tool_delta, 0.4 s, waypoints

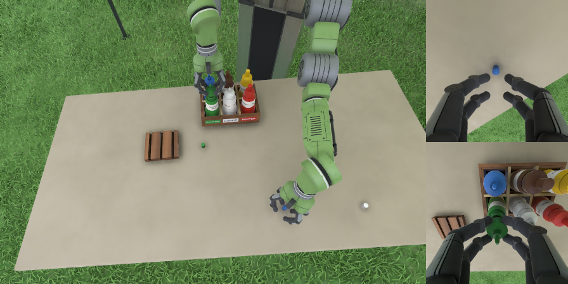R -44 653 564, 1 99 -14, 100 0 6, 15, tips 18 -15 147, 18 16 146, -18 17 146, -18 -17 146. L 188 787 167, -15 98 -14, 69 0 -72, 24, tips 19 20 146, 18 -20 147, -18 -20 146, -18 20 147. Base. Camera 1595, -5 88 47, 100 5 0

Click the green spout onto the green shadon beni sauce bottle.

R505500520500500500485t500507497i502492498m502490497r502509497 L500499500500501501501t500500500i500500500m500500500r500500500 B500500500
